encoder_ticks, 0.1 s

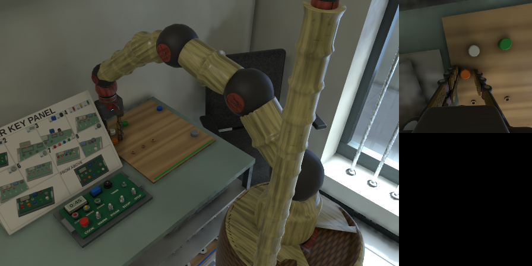R joints -4 44 23 60 0 52 8, 764 49 31, -1 1 -100, -8 -100 0, 37. Torso joints 178. Base. Camera -213 612 946, 53 -57 -63, -72 -70 2
2007,2553,2314,2733,2053,2641,2140,37,178,0,0,2048

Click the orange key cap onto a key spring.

2006,2553,2313,2732,2053,2642,2141,15,178,0,0,2048
